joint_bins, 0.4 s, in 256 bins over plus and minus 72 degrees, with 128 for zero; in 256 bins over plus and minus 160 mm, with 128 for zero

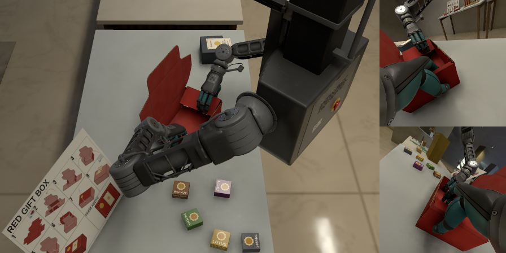R joints 30 45 -58 89 106 -60 -87, 410 -130 62, -6 26 -96, -19 94 27, 72, tips 15 4 125, 21 91 126, 4 91 125, -12 87 122. L joints 51 44 -93 93 107 -40 -57, 374 89 31, -22 -9 -97, -7 99 -8, 2, tips 22 -39 123, 22 -56 125, 5 -55 122, -12 -53 121. Torso joints 451. Base. Camera -321 872 1416, 41 -49 -77, -76 -65 1

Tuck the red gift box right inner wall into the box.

131 126 126 125 125 125 133 166 128 131 128 128 126 128 128 125 128 128 127 128 128 128 128 128 128 128 128 0 128 128 128 128 129 127 128 128 128 128 128 128 128 128 128 128
